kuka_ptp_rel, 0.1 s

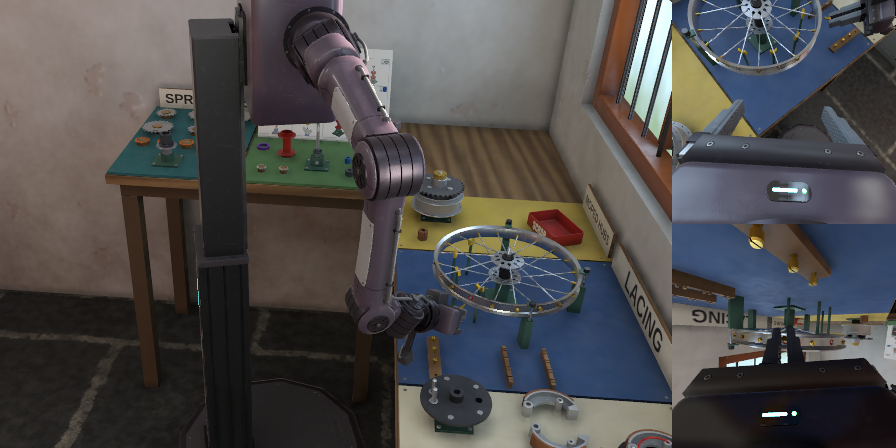R joints 30 76 -120 89 58 17 -121, 329 -358 75, 76 49 -43, -59 80 -13, 7. L joints 23 45 -80 131 -15 -51 48, 283 -49 176, 34 -56 -76, -86 -52 0, 110. Torso joints 919. Base. Camera -196 -1453 952, 21 84 -50, 98 -22 4

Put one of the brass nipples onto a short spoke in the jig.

R: PTP_REL {A1 0.30, A2 0.07, A3 0.14, A4 0.35, A5 -0.49, A6 -0.16, A7 -0.20}
R: GRIP(0.3)
